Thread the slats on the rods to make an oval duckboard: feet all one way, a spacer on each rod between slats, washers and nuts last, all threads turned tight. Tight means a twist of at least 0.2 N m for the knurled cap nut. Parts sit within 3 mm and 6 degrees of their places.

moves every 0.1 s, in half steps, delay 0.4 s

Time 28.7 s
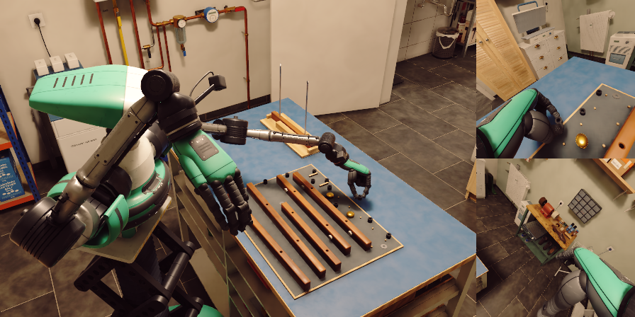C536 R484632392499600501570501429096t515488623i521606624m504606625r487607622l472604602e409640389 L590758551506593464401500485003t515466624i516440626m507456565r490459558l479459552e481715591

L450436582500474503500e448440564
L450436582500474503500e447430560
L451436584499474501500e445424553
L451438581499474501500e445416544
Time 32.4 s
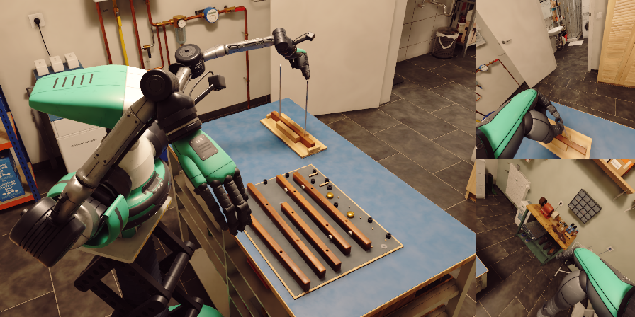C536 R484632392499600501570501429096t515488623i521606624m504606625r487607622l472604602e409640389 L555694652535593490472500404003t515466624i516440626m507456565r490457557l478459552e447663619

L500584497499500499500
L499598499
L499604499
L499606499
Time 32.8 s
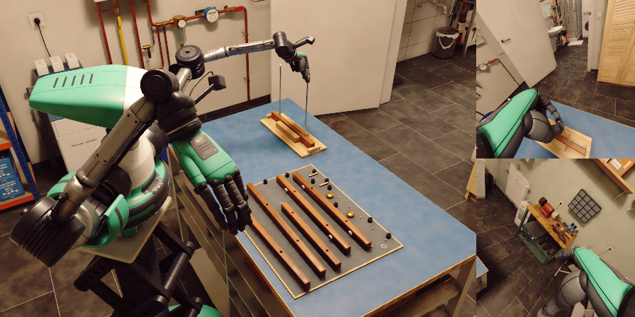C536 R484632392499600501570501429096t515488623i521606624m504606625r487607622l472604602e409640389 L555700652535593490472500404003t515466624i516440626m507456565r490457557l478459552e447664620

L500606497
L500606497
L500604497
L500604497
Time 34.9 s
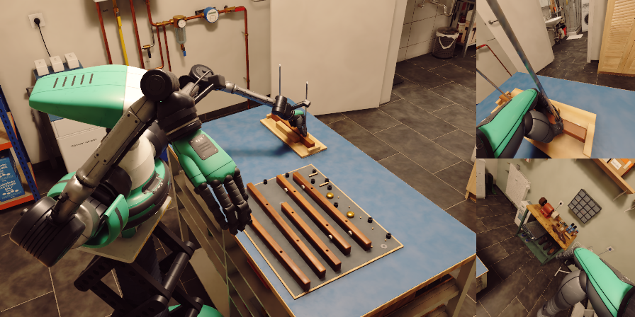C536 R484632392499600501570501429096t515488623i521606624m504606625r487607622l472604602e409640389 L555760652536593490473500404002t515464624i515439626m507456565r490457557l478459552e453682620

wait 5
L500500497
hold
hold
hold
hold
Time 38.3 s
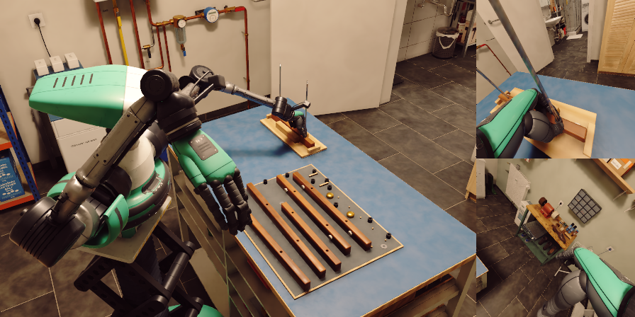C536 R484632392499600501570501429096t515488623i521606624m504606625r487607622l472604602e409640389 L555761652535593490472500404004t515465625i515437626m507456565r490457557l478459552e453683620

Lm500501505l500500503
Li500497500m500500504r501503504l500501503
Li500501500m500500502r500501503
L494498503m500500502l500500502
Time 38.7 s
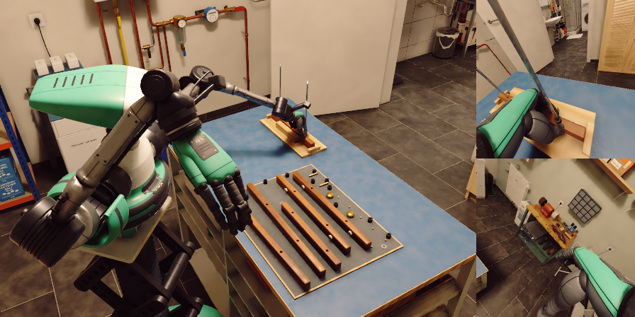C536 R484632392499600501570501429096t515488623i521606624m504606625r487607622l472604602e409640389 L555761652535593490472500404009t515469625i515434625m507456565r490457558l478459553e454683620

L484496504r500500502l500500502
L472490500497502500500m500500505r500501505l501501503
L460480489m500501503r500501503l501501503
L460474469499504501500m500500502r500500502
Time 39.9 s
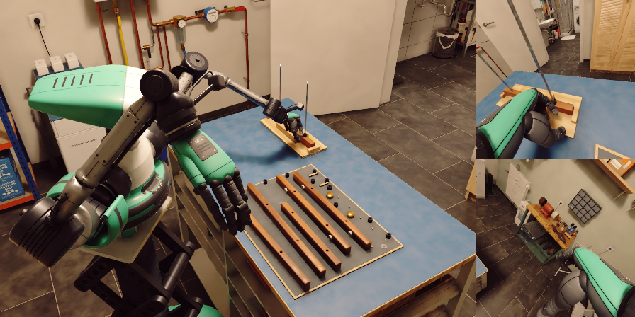C536 R484632392499600501570501429096t515488623i521606624m504606625r487607622l472604602e409640389 L551755631534593486464500407014t515474625i515432625m507456574r490460566l479461560e449672621

L552498391500516497500
L552498391500516497500
L550498392501516499500
L550500392500514500500
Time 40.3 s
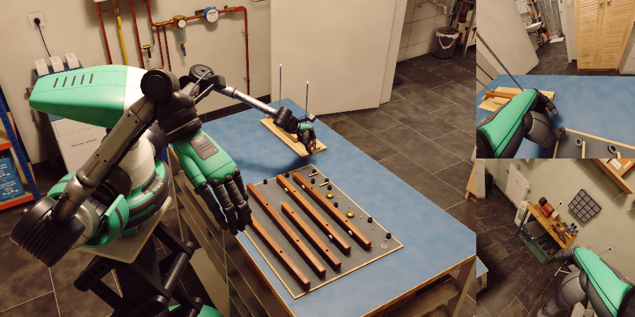C536 R484632392499600501570501429096t515488623i521606624m504606625r487607622l472604602e409640389 L561755609532593482453499412014t515474625i515432625m507456574r490460566l479461560e455686619

L550500392499514499500
L550500389500516497500
L549500391500516497500
L549500391501514499500e556530429
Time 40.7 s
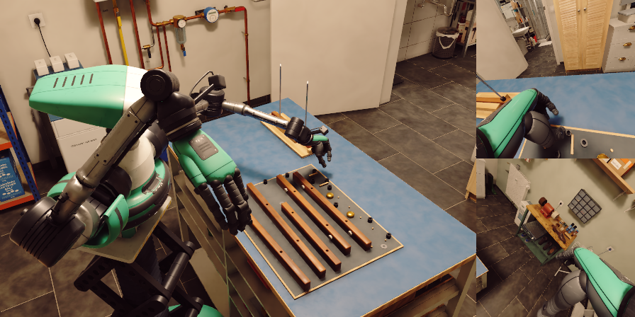C536 R484632392499600501570501429096t515488623i521606624m504606625r487607622l472604602e409640389 L571756586530593479444499417014t515474625i515432625m507456574r490460566l479461560e465704611

L550498392501514499500
L549500394500516497500
L545510401499516499500
L540520413500514500500
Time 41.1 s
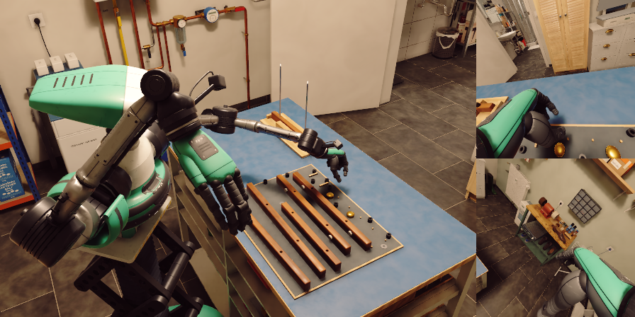C536 R484632392499600501570501429096t515488623i521606624m504606625r487607622l472604602e409640389 L582756563527593476435499424014t515474625i515432625m507456574r490460566l479461560e477714597

L533532429499514499500
L524536447500512497500
L515526467
L508512483500504500500
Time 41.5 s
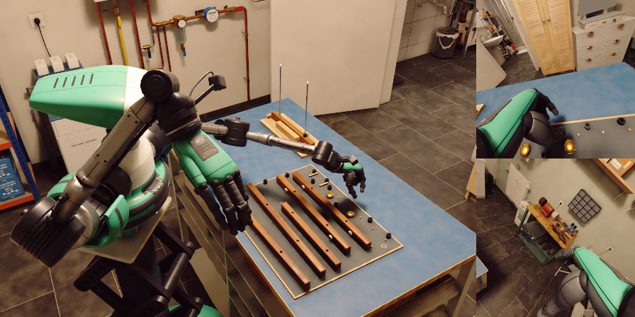C536 R484632392499600501570501429096t515488623i521606624m504606625r487607622l472604602e409640389 L591758542524593473427499432014t515474625i515432625m507456574r490460566l479461560e487717581

L504506493500502500500
hold
hold
hold
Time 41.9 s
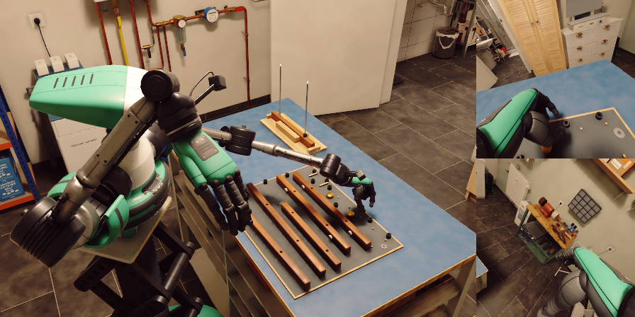C536 R484632392499600501570501429096t515488623i521606624m504606625r487607622l472604602e409640389 L595764534523593471423499436014t515474625i515432625m507456574r490460566l479461560e489718573

hold
L504510499
L510522496499500499500
L514538494
L516546496
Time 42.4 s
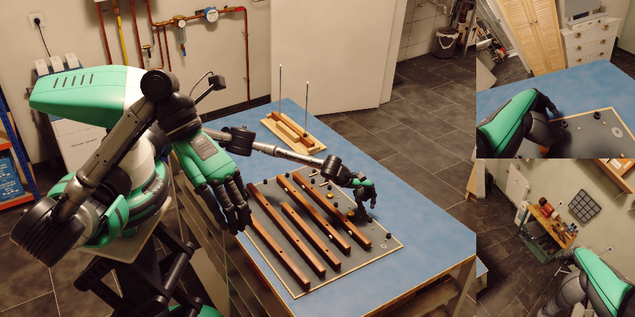C536 R484632392499600501570501429096t515488623i521606624m504606625r487607622l472604602e409640389 L595764534523593471423499437014t515474625i515432625m507456574r490460566l479461560e489718572

L511540497
L504524499
L500510500
L499504501
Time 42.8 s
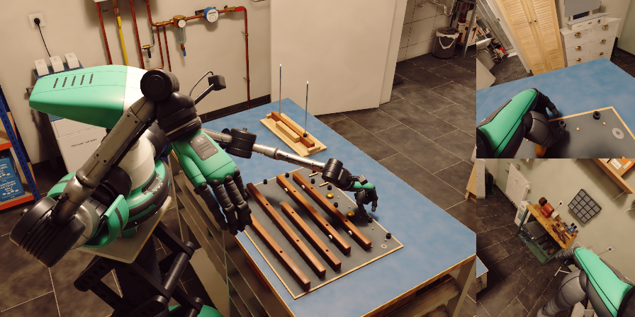C536 R484632392499600501570501429096t515488623i521606624m504606625r487607622l472604602e409640389 L597770533523593471423499437014t515474625i515432625m507456574r490460566l479461560e490719568

hold
hold
L500498500501500499500
L499498501t500496500i500502500
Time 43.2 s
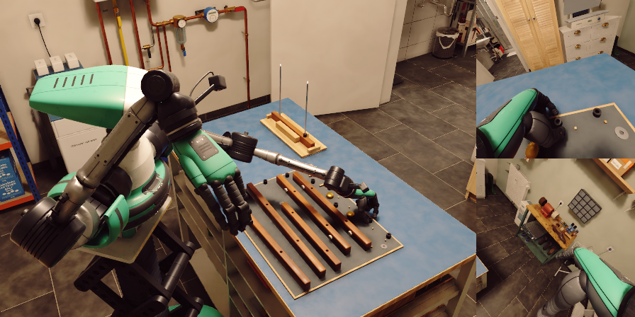C536 R484632392499600501570501429096t515488623i521606624m504606625r487607622l472604602e409640389 L598775533523593471423499437014t515474625i515432625m507456574r490460566l479461560e490720566

L499500501501498499500t500494500i500504500
Li500504500
Lt500495500i500504500
Lt500495500i500504500
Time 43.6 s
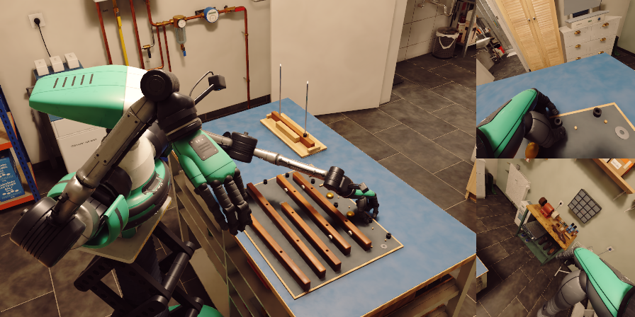C536 R484632392499600501570501429096t515488623i521606624m504606625r487607622l472604602e409640389 L598775533524593471423500437014t515473625i515432625m507456574r490460566l479461560e490720566

Lt500495500i500505500
Lt500499500i500501500
Lt500495498i501504498m500500499r500500499l500500499
Lt500493497i501507497m500500497r500500497l501500497
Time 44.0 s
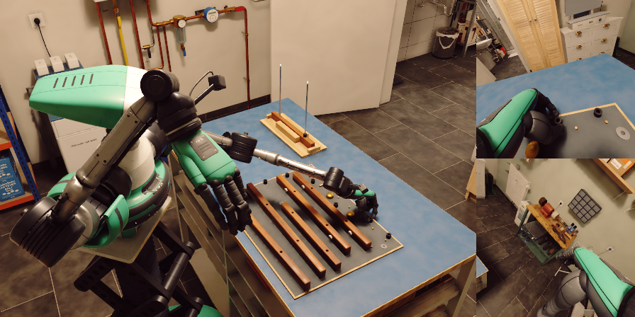C536 R484632392499600501570501429096t515488623i521606624m504606625r487607622l472604602e409640389 L598775533524593472423501436005t515467625i516437625m507456574r490460566l479461560e490720566

Li501507498
Lt501493498m500500497r500500497
Lm500500497r500500497l500500497
Lm500500497
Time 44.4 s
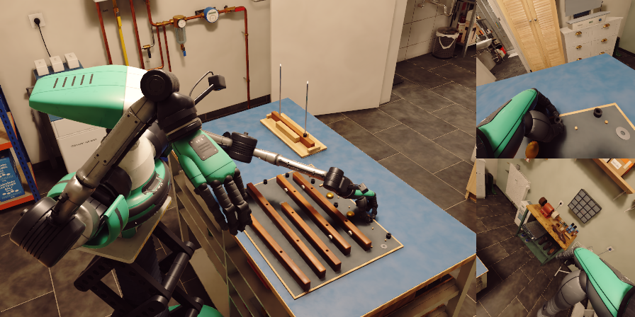C536 R484632392499600501570501429096t515488623i521606624m504606625r487607622l472604602e409640389 L598775533524593472423501436003t515465625i516439625m507456574r490460566l478461559e490720566

L499496501i501507498m500500497r500500497
L497482503m500500497r500499497l500499498
L496462507
L490438518500498500500m500500497e500480537
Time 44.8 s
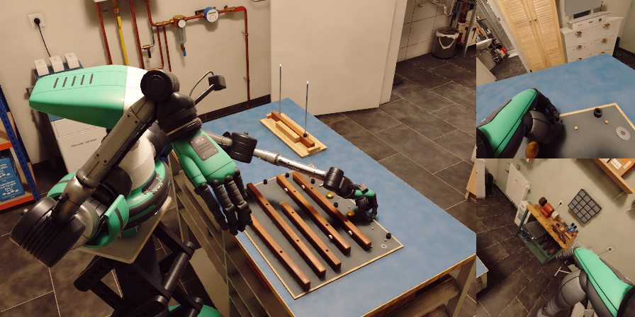C536 R484632392499600501570501429096t515488623i521606624m504606625r487607622l472604602e409640389 L598775533524593472423501436002t515465624i516439625m507456569r490460562l479461555e490720566

L485422533500496503500r500499499l500499499
L474420553500492503500
L467430568499488501500
L460442584499486501500
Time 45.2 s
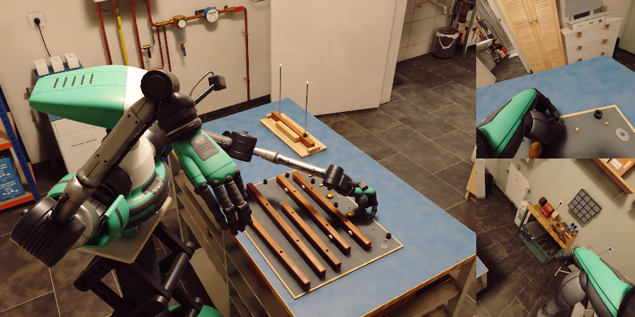C536 R485632392499600501570501429096t515488623i521606624m504606625r487607622l472604602e409640389 L598770534525593472423501436002t515465624i516439625m507456566r490459558l478460553e490719570

L454450595499484501500
L450454599500484503500
L450454599501484501500
L453454599500482500500e455462574
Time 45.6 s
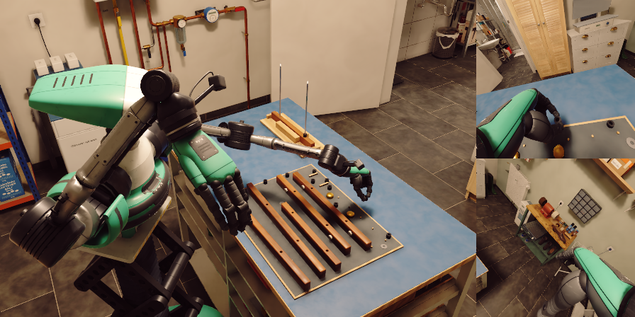C536 R484632392499600501570501429096t515488623i521606624m504606625r487607622l472604602e409640389 L592754545526593473428500431002t515465624i516439625m507456564r490458558l478459552e486715584

L451456601499482501500e452454571
L451456601500482503500e450450565
L450456599500484503500
L451456601500482503500
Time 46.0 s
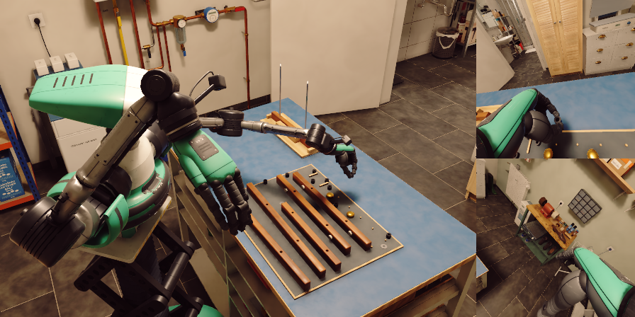C536 R484632392499600501570501429096t515488623i521606624m504606625r487607622l472604602e409640389 L582744565529593477437501423002t515465624i516439625m507456564r490458558l478459552e476710600

L451454601500482503500
L453454599500482503500
L451454598499484501500
L451456598500484500500
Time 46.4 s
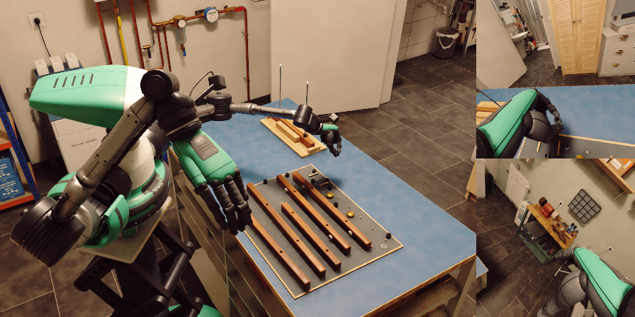C536 R484632392499600501570501429096t515488623i521606624m504606625r487607622l472604602e409640389 L572735586532593480447500415002t515465624i516439625m507456564r490458558l478459552e466698613

L450456599501482501500
L453454599500482503500
L453454599500482503500
L453454599499482501500e449450500
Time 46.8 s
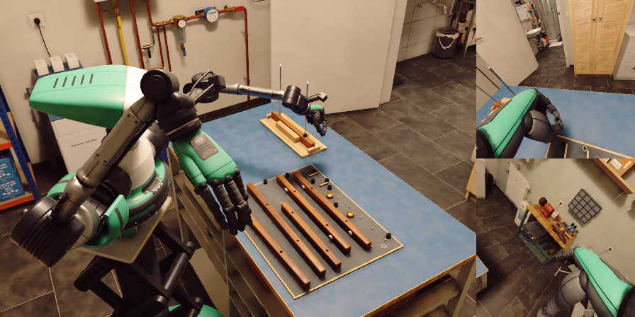C536 R484632392499600501570501429096t515488623i521606624m504606625r487607622l472604602e409640389 L563725606534593484458500409002t515465624i516439625m507456564r490458558l478459552e453680620

L453454599500482500500e453462499
L453454599501482501500
L451454598501482501500
L454452598501482501500
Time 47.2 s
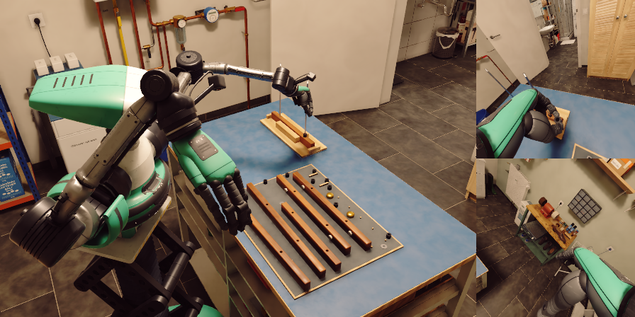C536 R484632392499600501570501429096t515488623i521606624m504606625r487607622l472604602e409640389 L553715627535593489470500405002t515465624i516439625m507456564r490458558l478459552e442665621

L454454598501484501500t503493498r499499499
L453454599500484500500
L454454598500482500500
L458456599501482501500
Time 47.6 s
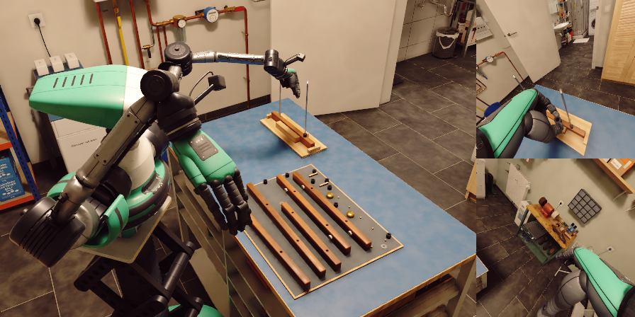C536 R484632392499600501570501429096t515488623i521606624m504606625r487607622l472604602e409640389 L542706647537593493482500402002t515465624i516439625m507456564r490458558l478459552e434659620

L464460599501482501500t500493498
L474468601500482500500
L485478601501482499500
L499494592503484500500
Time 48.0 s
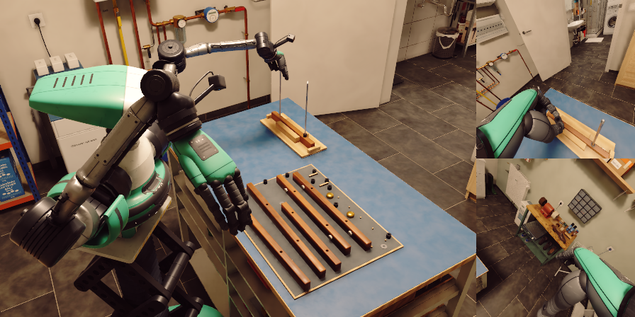C536 R484632392499600501570501429096t515488623i521606624m504606625r487607622l472604602e409640389 L533696668537593497494500400002t517465624i516439625m507456564r490458557l478459552e431658620

L505506578503486500500
L506516548501490501500
L504516521
L501508504
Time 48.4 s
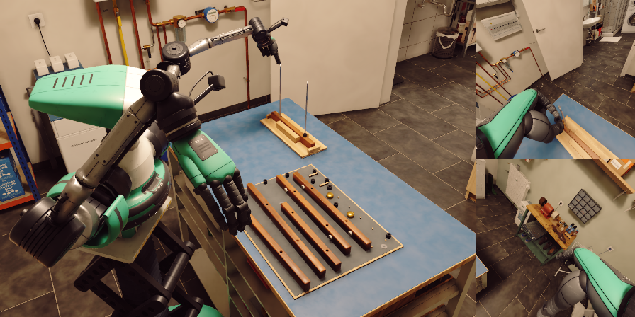C536 R484632392499600501570501429096t515488623i521606624m504606625r487607622l472604602e409640389 L527690688537593502506499400002t516465624i516439625m507456564r490458557l478459552e440662621

L500502500
hold
hold
hold
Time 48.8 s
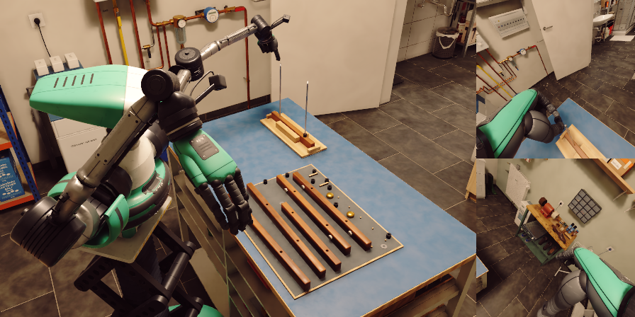C536 R485632392499600501570501429096t515488623i521606624m504606625r487607622l472604602e409640389 L528693697536593504511499401002t516465624i516439625m507456564r490458557l478459552e446666620

hold
hold
L503498494
L508498491
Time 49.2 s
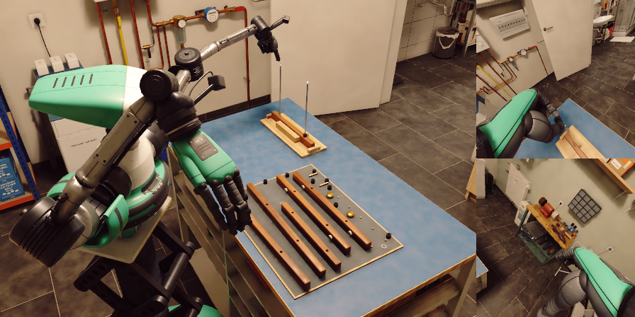C536 R484632392499600501570501429096t515488623i521606624m504606625r487607622l472604602e409640389 L528693697536593504512500401002t516465624i516439625m507456564r490458557l478459552e446666620

L513498487e504492496
L515502484t500494498
L510506490
L504510499
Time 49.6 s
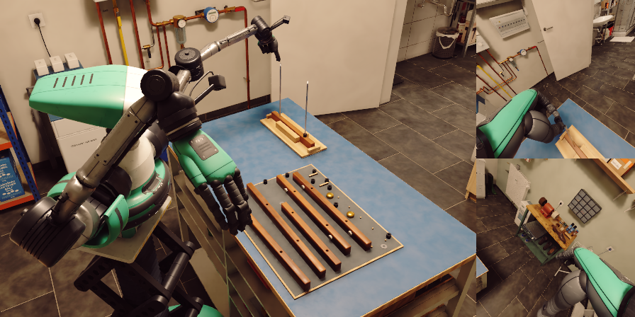C536 R484632392499600501570501429096t515488623i521606624m504606625r487607622l472604602e409640389 L529693696536593504512500401002t516465624i516439625m507456564r490458557l478459552e446666620

L500514503
L500522503
L500544500
L500570497
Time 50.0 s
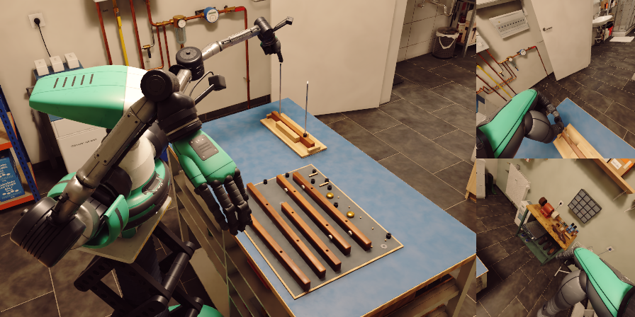C536 R485632392499600501570501429096t515488623i521606624m504606625r487607622l472604602e409640389 L531694694536593504512500401002t516465624i516439625m507456564r490458557l478459552e447665620

L500592497
L500604497
L500608497
L500606497499500499500
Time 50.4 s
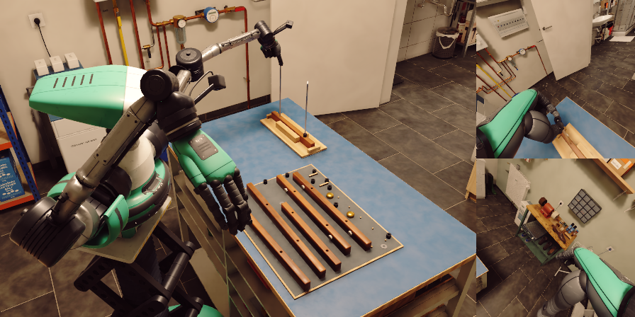C536 R484632392499600501570501429096t515488623i521606624m504606625r487607622l472604602e409640389 L531701695536593504512500401002t515465624i516439625m507456564r490458557l478459552e445667621

L500606497
L500606497
L500606497499500501500
L501604499
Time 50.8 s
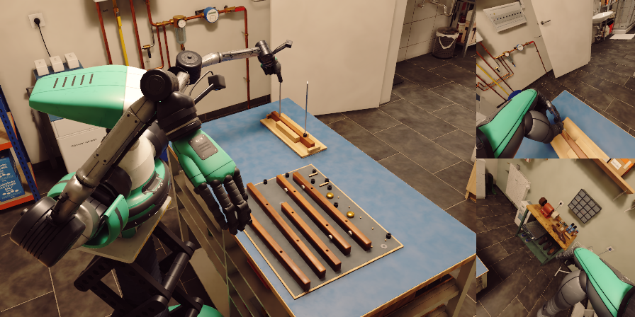C536 R484632392499600501570501429096t515488623i521606624m504606625r487607622l472604602e409640389 L531722695537593505512500401002t515464624i516439625m507456564r490458557l478459552e445671622

L501600499
L500590497
L500564497
L500538497
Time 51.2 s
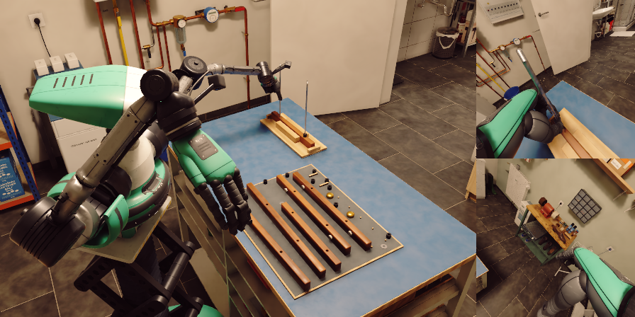C536 R484632392499600501570501429096t515488623i521606624m504606625r487607622l472604602e409640389 L531744695537593504512499401002t515464624i516438625m507456564r490458557l478459552e449678622

Lt501496500i501509498
L500504497
hold
hold
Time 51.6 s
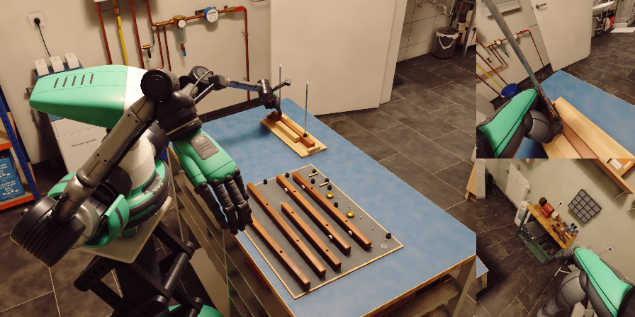C536 R484632392499600501570501429096t515488623i521606624m504606625r487607622l472604602e409640389 L531760695537593504512500401002t515463623i516438625m507456564r490458557l478459552e453685621

L500500500500500500500
hold
hold
hold
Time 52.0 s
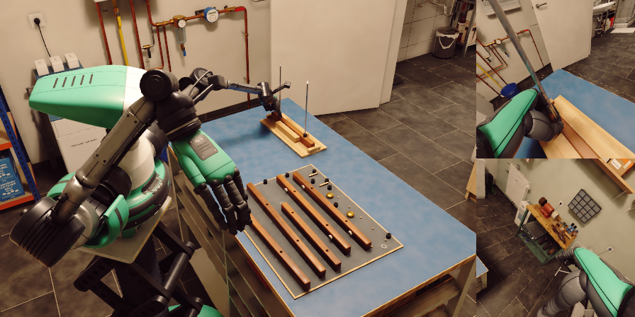C536 R484632392499600501570501429096t515488623i521606624m504606625r487607622l472604602e409640389 L531761695537593504512500401001t516463624i515437626m507456564r490458557l478459552e453686621

Lt500497499i501508498
Lt500499499i500503499
L501502499t500501500i500499500
Lt500501500i500499500
Lt500502500i500498500
Lt500503500i500498500
Lt500505500i500496500r500500501
Lt500508500i500493500m500500502r500500502l500500503
L500500500m499501507r501503504
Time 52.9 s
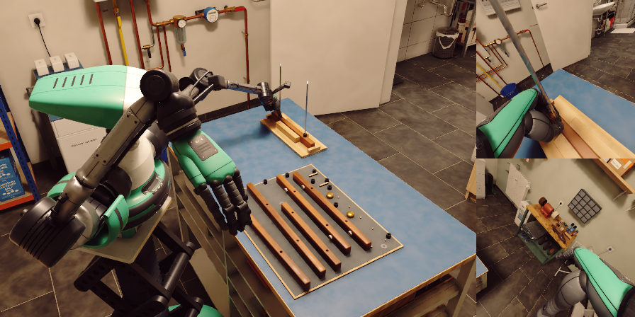C536 R484632392499600501570501429096t515488623i521606624m504606625r487607622l472604602e409640389 L531761695537593505512500401004t516465624i515436626m507456564r490458557l478459552e453686621

Lt499505500i499494500m499501507r500502506l500501503
Lt499503500m500500506
L490496501m500500502r500499503l500500502
L480492500m500500502r500500502l500500502
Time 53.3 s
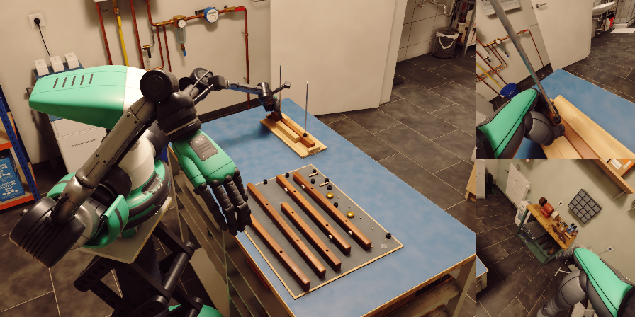C536 R484632392499600501570501429096t515488623i521606624m504606625r487607622l472604602e409640389 L531761695537593504512500401013t516471624i516431625m507456567r490459559l478459554e453686621

L470478499i499500500m500500502r500500502
L465460496i500504500l501500501
L472456497i500505500l501500501
L486462497499500501500t500499500
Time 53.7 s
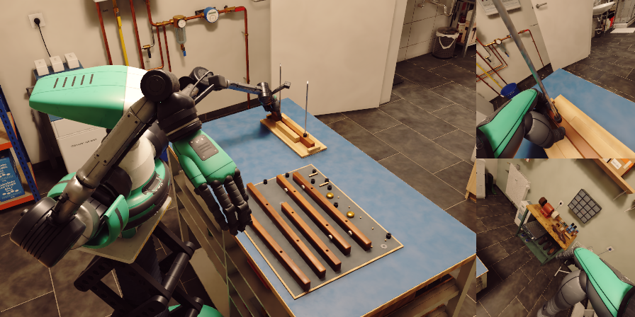C536 R485632392499600501570501429096t515488623i521606624m504606625r487607622l472604602e409640389 L530761695537593505512500401017t515474624i515428625m506457572r490460564l478460557e451683621

L497478500l500501501
L501490501
hold
Ll501500501
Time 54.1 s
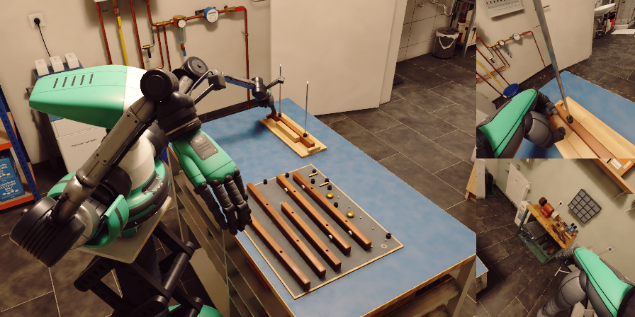C536 R484632392499600501570501429096t515488623i521606624m504606625r487607622l472604602e409640389 L524753694537593505512500401015t515474624i515432625m506457574r490460566l479460558e446674622

hold
Lt500503501i500497501m500500503
Lt500513502i500485502m499498517r500502510l500500502
Lt500526501i501474501m497479540r499493535l501503519
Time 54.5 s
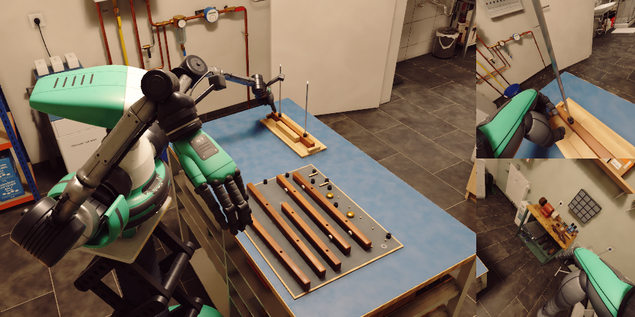C536 R485632392499600501570501429096t515488623i521606624m504606625r487607622l472604602e409640389 L525752694536593504512500401014t515473624i515432625m506457574r490460566l478461559e446674622

Lt500530499i505469498m497455546r496461553l498484543
Lt500526497i505480498m497446532r498442544l493448543
Li505488497m500461511r499448519l490437522
Lm501477500r500468501l495457501
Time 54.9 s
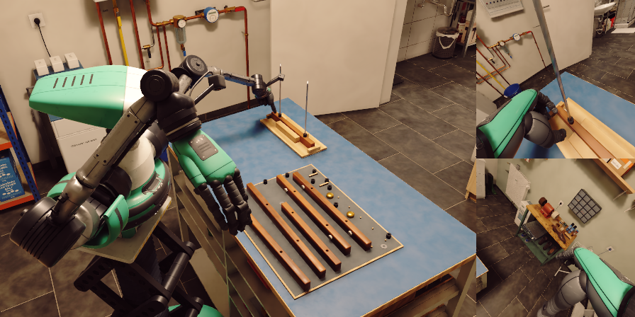C536 R484632392499600501570501429096t515488623i521606624m504606625r487607622l472604602e409640389 L525752694537593504512500401036t515486626i515417628m505454595r490462580l479463565e446674622

Lr500485498l500482494
L499498499t500499500i500504501m501501499r500498499l501504502
L493492493500502500500t500494501i500512501m500510500r500509499l501519504
L486482486500504500500t500488501i500516501m500512500r500511499l500511504
